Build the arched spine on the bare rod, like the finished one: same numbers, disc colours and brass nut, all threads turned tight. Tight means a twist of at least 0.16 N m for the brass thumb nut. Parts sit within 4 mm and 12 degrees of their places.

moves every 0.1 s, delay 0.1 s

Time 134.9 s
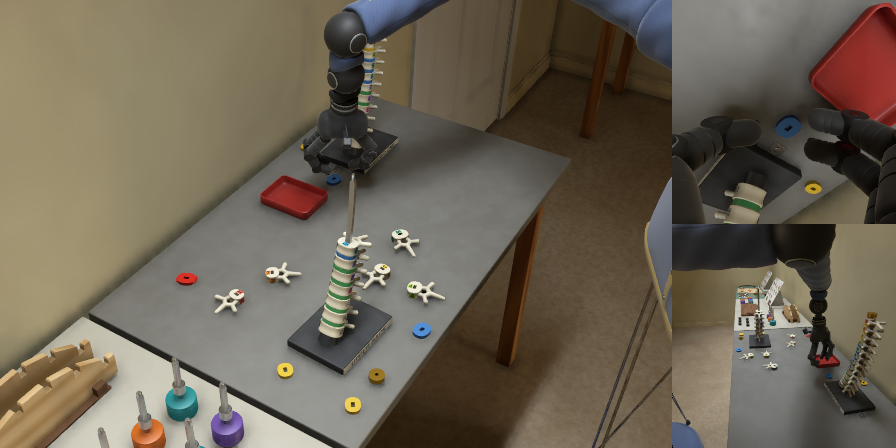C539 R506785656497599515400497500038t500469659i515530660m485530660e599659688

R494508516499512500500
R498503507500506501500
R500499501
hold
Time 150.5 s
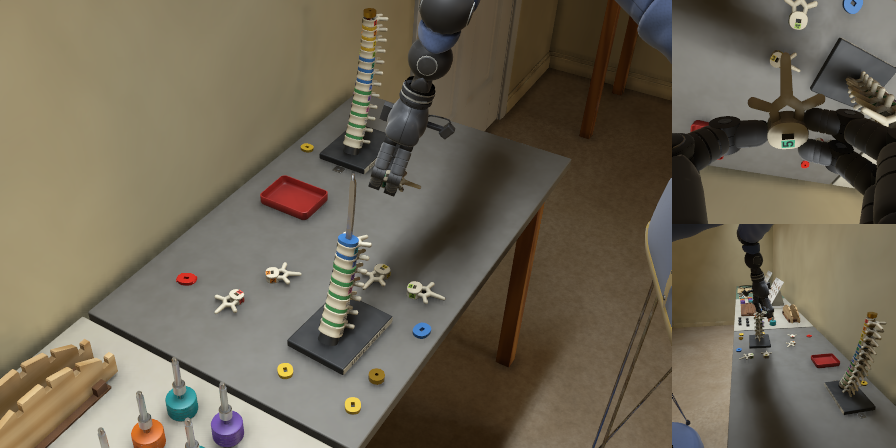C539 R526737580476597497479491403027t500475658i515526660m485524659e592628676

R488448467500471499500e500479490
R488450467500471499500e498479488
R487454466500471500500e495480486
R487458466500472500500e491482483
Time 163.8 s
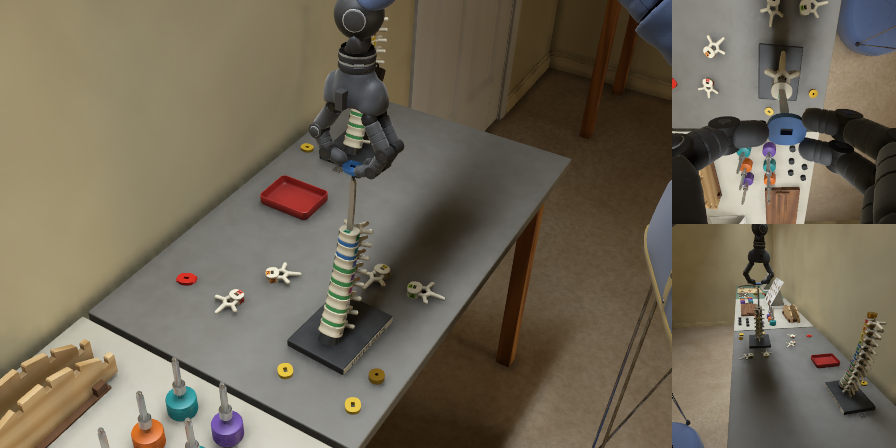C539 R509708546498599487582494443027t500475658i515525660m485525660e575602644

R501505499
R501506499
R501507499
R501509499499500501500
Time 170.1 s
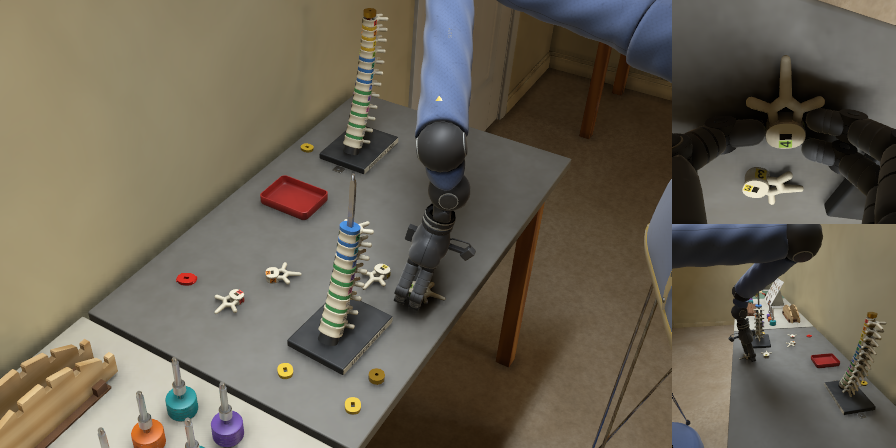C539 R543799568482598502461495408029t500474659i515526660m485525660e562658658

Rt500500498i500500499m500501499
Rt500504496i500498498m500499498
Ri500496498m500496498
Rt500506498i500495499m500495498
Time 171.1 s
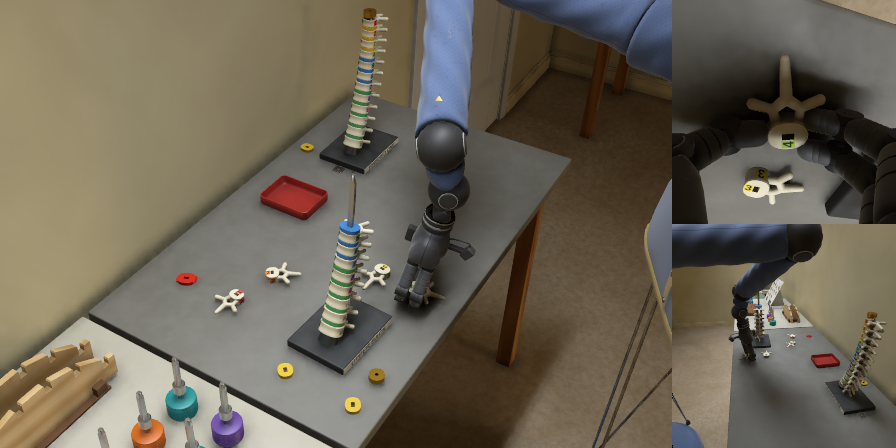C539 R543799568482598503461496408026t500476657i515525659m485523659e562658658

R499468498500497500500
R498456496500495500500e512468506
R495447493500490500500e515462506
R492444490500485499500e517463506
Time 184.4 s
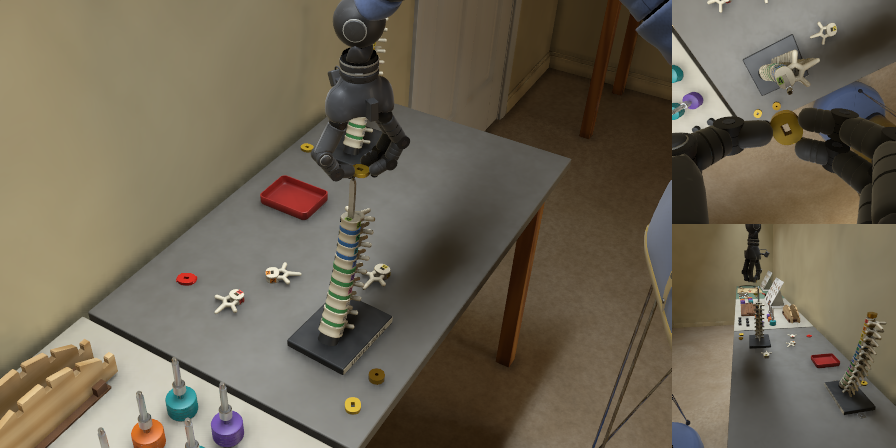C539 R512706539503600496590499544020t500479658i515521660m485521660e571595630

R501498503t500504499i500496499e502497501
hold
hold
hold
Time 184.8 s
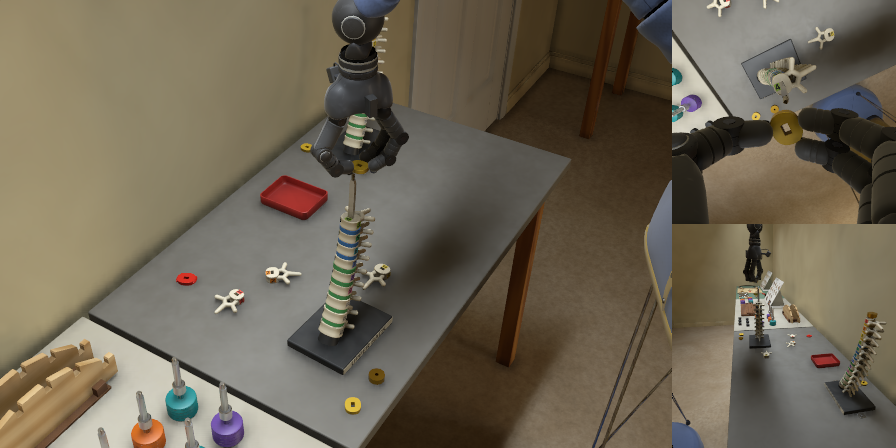C539 R512705541503600497590499544020t500479659i515521660m485521660e572594631

R500499499
hold
hold
hold
R501498499500499501500t500505497i500495497m500497499
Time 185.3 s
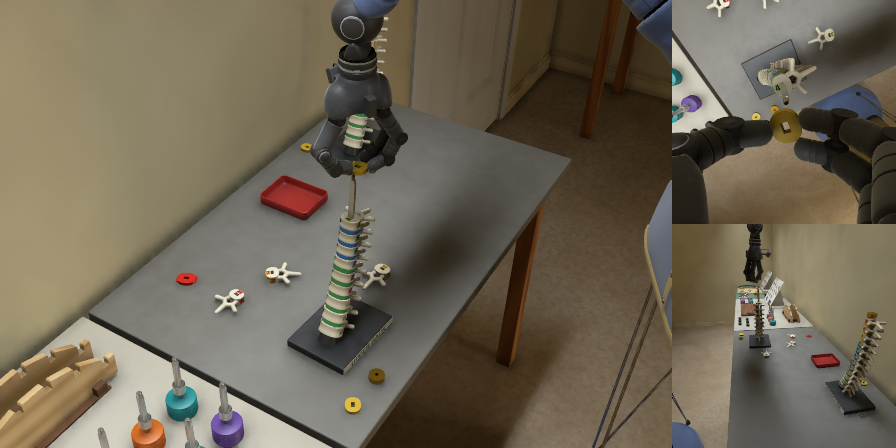C539 R512706541503600497590499544020t500479659i515521660m485520659e572594631

R501499500499498501500
R500499503498497502500
R498501505497496503500
R497503506497495503500
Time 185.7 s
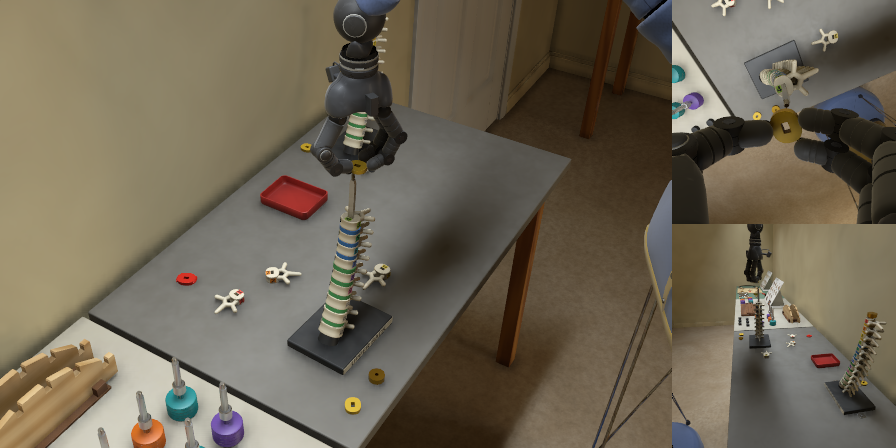C539 R511706542501600495588502547020t500479659i515521660m485520659e573594633

R498504505497496502500i500494498
R499504503498498502500t500506497
R500505501
R501505499m500496499
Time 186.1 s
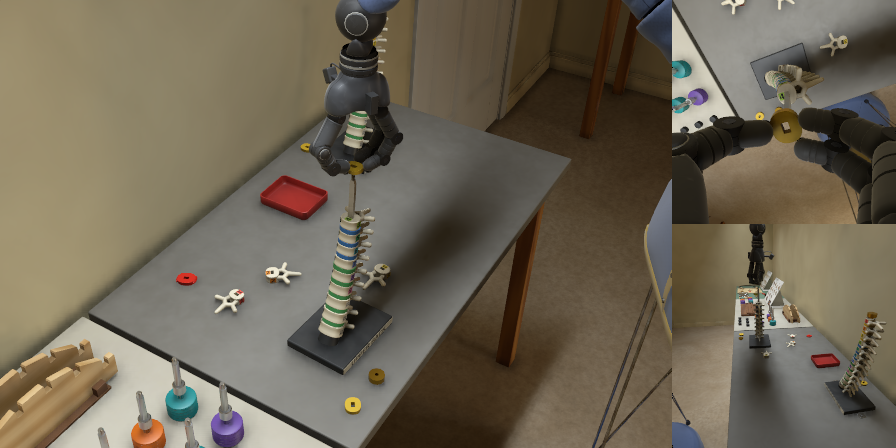C539 R510708545498600491586506551020t500479659i515521660m485520659e575597639

R501505498i500494497
R501505499
R501506499500499500500
R501507499
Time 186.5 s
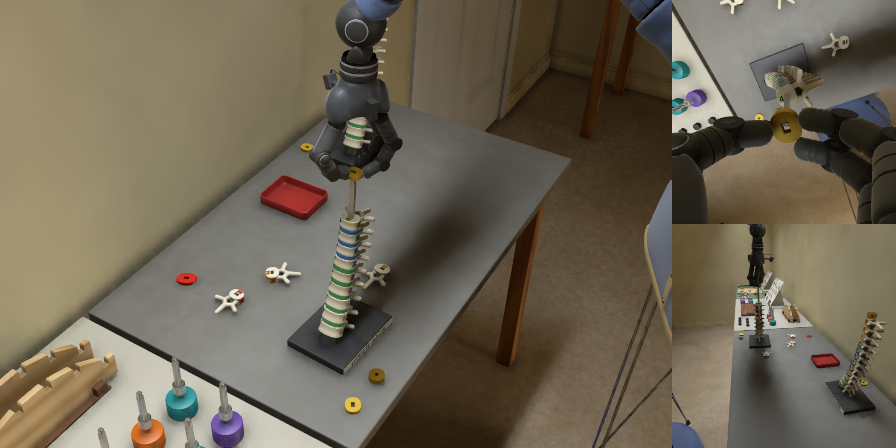C539 R510711545498600491586506551020t500479659i515521660m485520660e574599640

R501510499499500501500
R501512499498501502500
R501514499498500502500
R501516498498500501500e497512508
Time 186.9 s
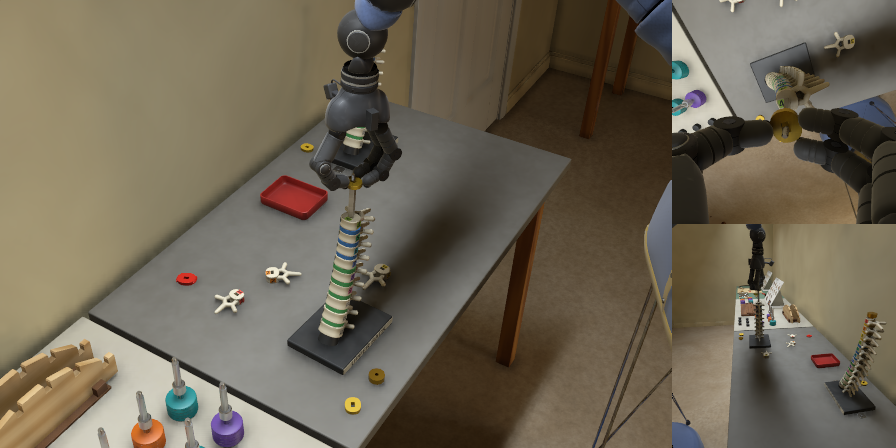C539 R510716545496599489585509551020t500479659i515521660m485520660e573602642

R500520498497500502500e497514508
R500522498497500502500
R501523498497500502500
R500521498498500502500
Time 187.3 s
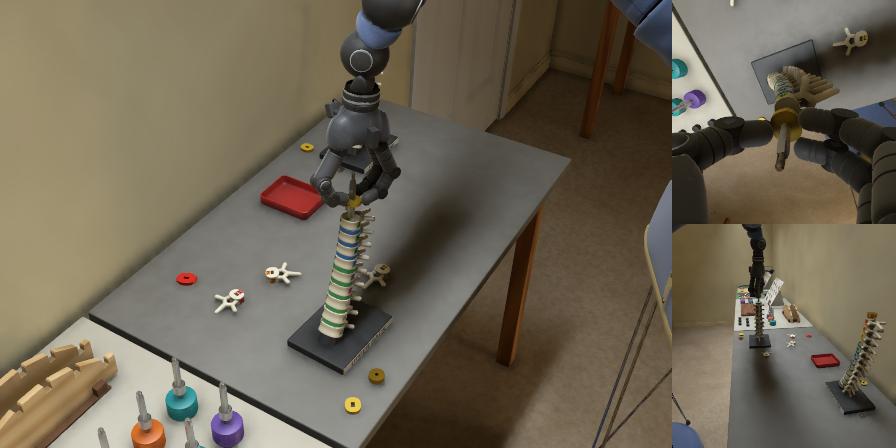C539 R510726544494599486585513551020t500479659i515522660m485520660e571608645

R500515498498500502500
R500508498
R501503498499500501500t500503498i500497498m500499499
Rt500501500i500500501m500500501
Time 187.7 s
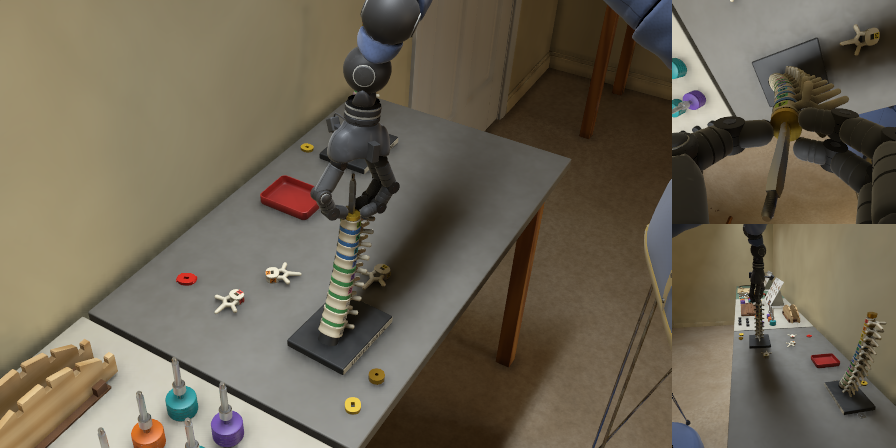C539 R509732544492598483585516551019t500479659i515522660m485520660e570613647

Rt500498500i500502500m500502500
Rt500497500i500503500m500503500
R501500499t500495501i500504500m500505500
Rt500496500i500504500
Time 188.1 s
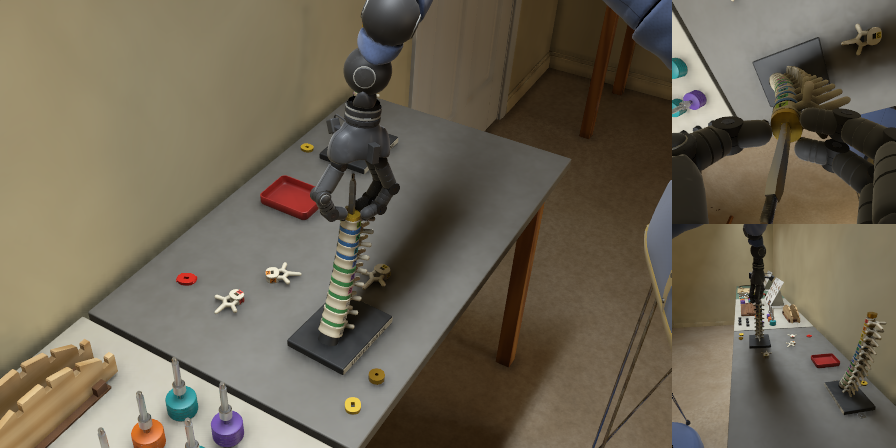C539 R509732544492598483585516551023t500477659i515524660m485522660e570614648

Rt500496500i500502500m500503500
Rm500502500
hold
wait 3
R502491500t500497500i500502500m500503500
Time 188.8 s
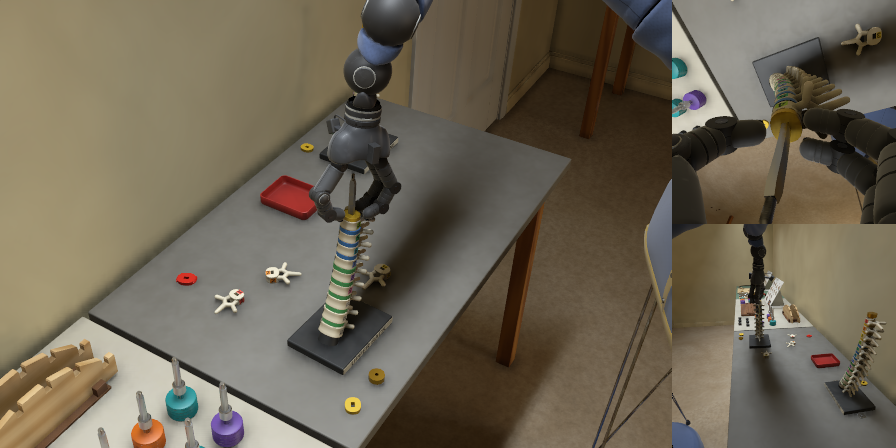C539 R509732544492598483585516551031t500473659i515526660m485526660e570614648

R502484503500499500500
R500483513501494500500i500502500
R496488525502488499500t500497500i500503500m500503500e513494511
R492505536502480499500e511501513
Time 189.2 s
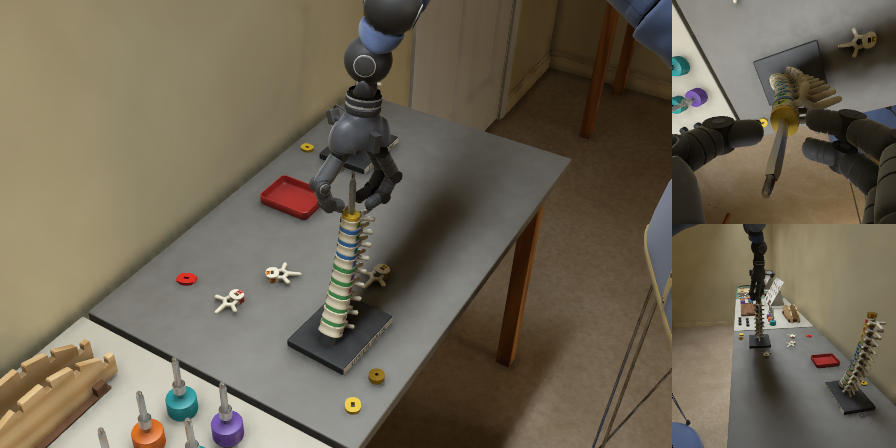C539 R509727547492598483583516554035t500470658i515528660m485528660e573612650

R488522544503474499500e506509513
R486531547504473500500e502512510
R487531546504472500500e500511508
R490531543504471501500e497519510
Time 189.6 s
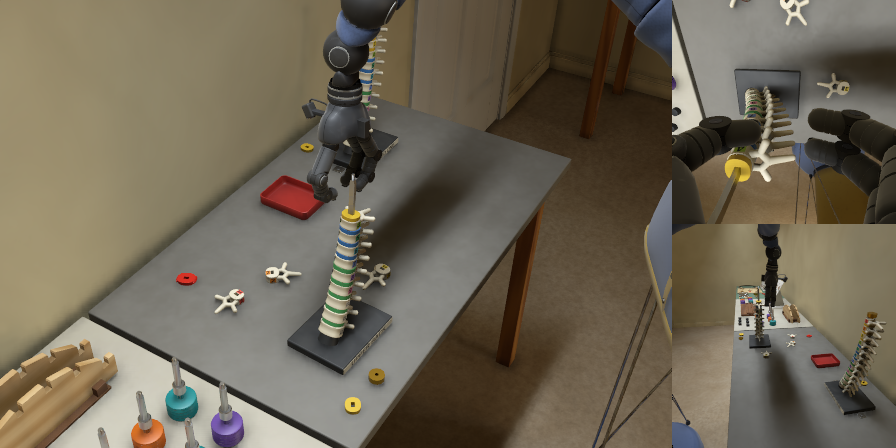C539 R505735565499599485559513580040t500468658i515530660m485530660e577614655

R493533540504471501500e495528513
R498537536504469501500e494536515
R504538529504468502500e495529510
R512539518504468503500e496527509
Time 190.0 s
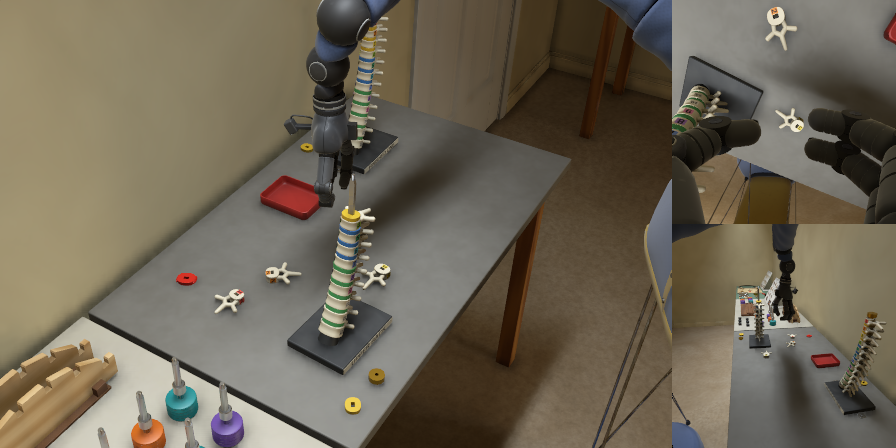C539 R502751584505599490517509598040t500468658i515530660m485530660e575625660

R520538507504470503500e496529509
R524535498503473503500
R526531491502476502500
R528529487502478502500
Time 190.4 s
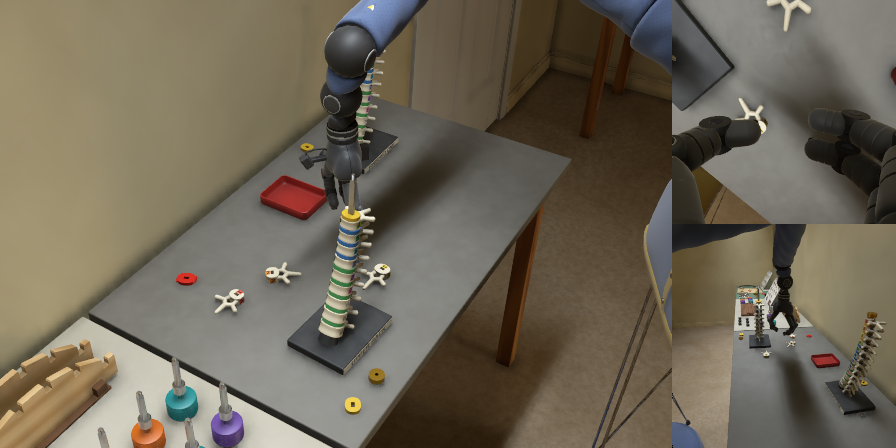C539 R509768589504600496471505596040t500468658i515530660m485531660e574635664

R529528486501480502500
R529528485501481502500
R527526486501482502500
R521520488500485501500e495519501
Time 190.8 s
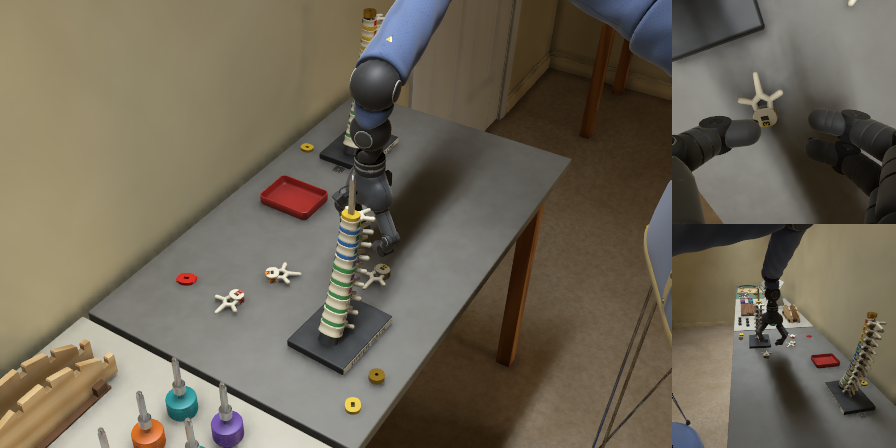C539 R522782583502600499442501582040t500468658i515530660m485531660e571640662

R514513492500490501500e500524508
R508506496e502518508
R503501499500499500500
hold
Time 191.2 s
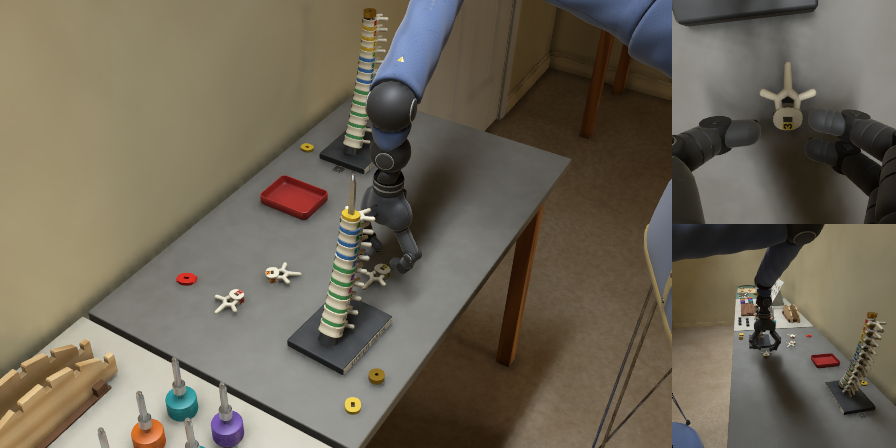C539 R528789580500600500430500571040t500468658i515530660m485531660e570647664

hold
hold
hold
R501503500
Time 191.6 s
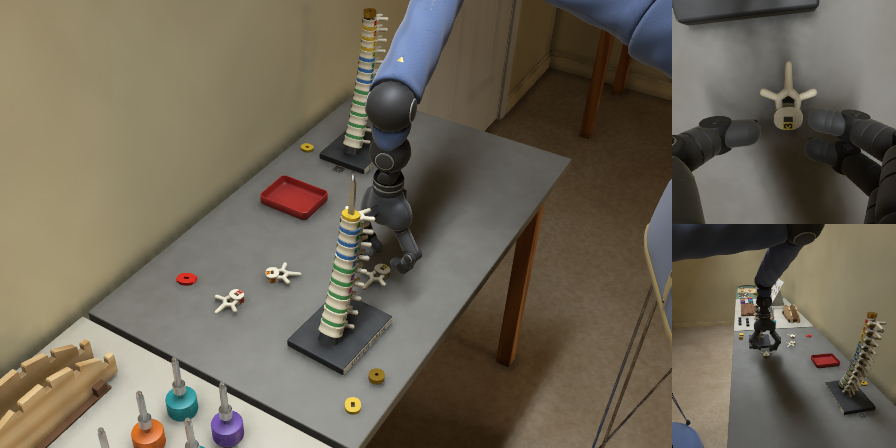C539 R528789580500600500430500571040t500468658i515530660m485531660e570648664

R501507501
R501513501500499500500
R500516502
R501517501
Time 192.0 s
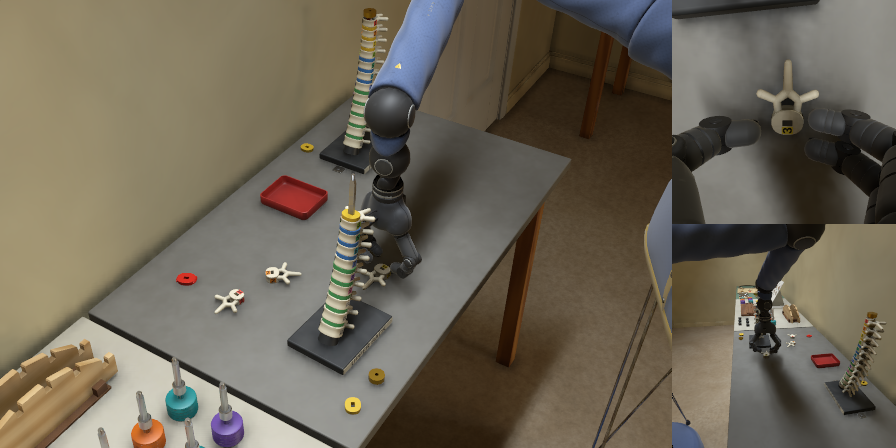C539 R528793581500600500429500570040t500468658i515530660m485531660e569650664

R501515500
R501510499
R501505499
hold
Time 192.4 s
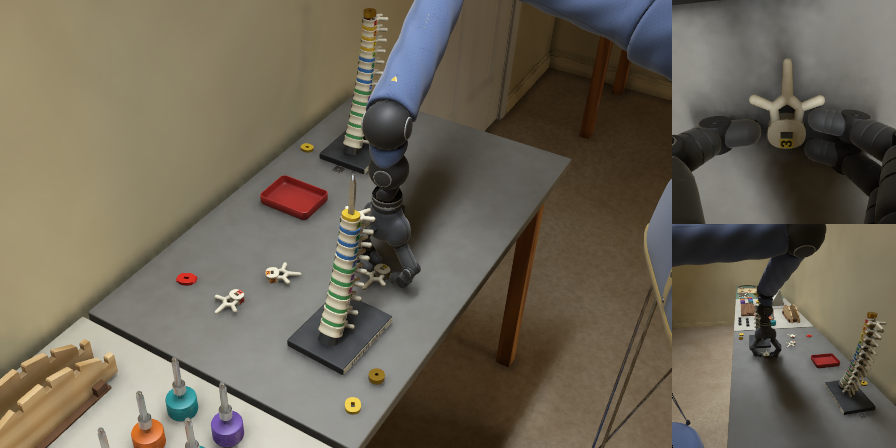C539 R528799581501600500429501571040t500468658i515530660m485531660e568655663

hold
Rt500506500i500496500m500496500
Rt500507500i500488500m500488500
Ri500489500
Ri500495500m500495500
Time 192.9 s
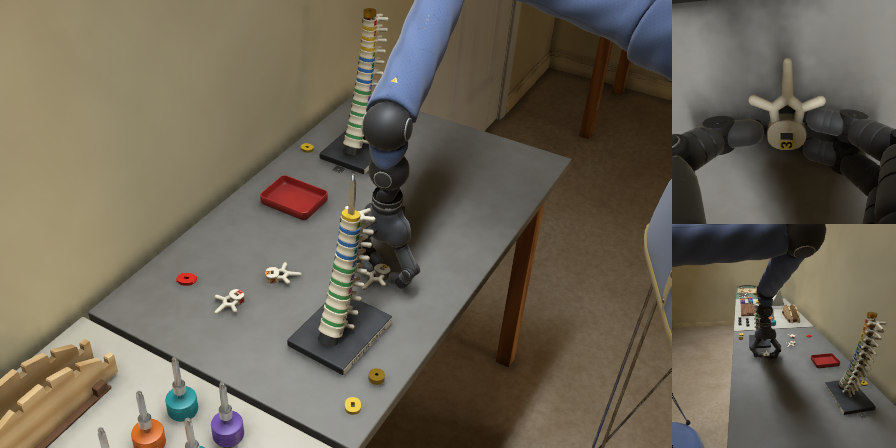C539 R528800581500600500429500570032t500472658i515527660m485527660e568655663

R501499499t500498500
Rt500501499i500498499m500500499
Rt500504498i500495498m500497498
Rt500506496i500494497m500495497
Rt500505497m500496498
